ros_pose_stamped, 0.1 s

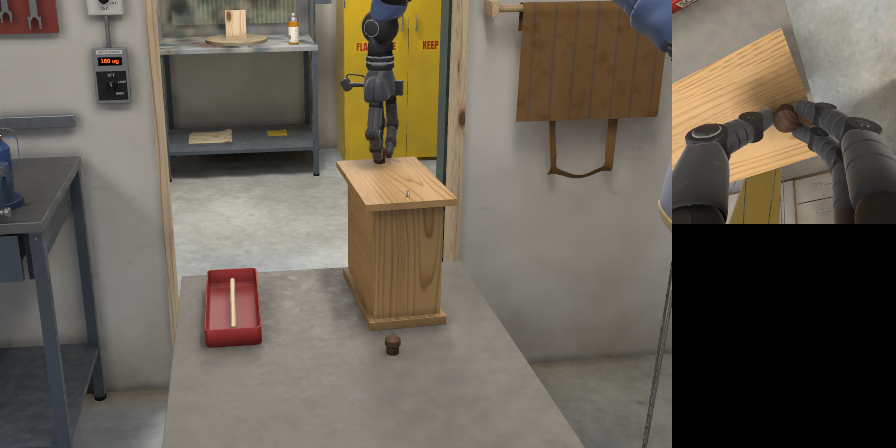R 719 -331 302, -1 2 -100, -21 -98 -2, 21, tips 0 -22 177, 15 21 178, -15 20 178. Base. Camera 668 1509 797, 8 -94 -34, -100 -8 -1
pose: {position: {x: 0.7195, y: -0.3307, z: 0.3019}, orientation: {x: -0.994, y: 0.106, z: 0.004, w: 0.009}}
gripper: {position: 0.0206}
thumb: {thumb_x: 0.0000, thumb_y: -0.0222, thumb_z: 0.1767}
index: {index_x: 0.0152, index_y: 0.0214, index_z: 0.1777}
middle: {middle_x: -0.0152, middle_y: 0.0203, middle_z: 0.1779}
base: {forward: 0.0000, left: 0.0000, turn_left: 0.000}

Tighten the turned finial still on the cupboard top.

pose: {position: {x: 0.7205, y: -0.3309, z: 0.3016}, orientation: {x: -0.978, y: 0.208, z: 0.006, w: 0.009}}
gripper: {position: 0.0033}
thumb: {thumb_x: 0.0000, thumb_y: -0.0031, thumb_z: 0.1687}
index: {index_x: 0.0152, index_y: 0.0065, index_z: 0.1732}
middle: {middle_x: -0.0152, middle_y: 0.0082, middle_z: 0.1733}
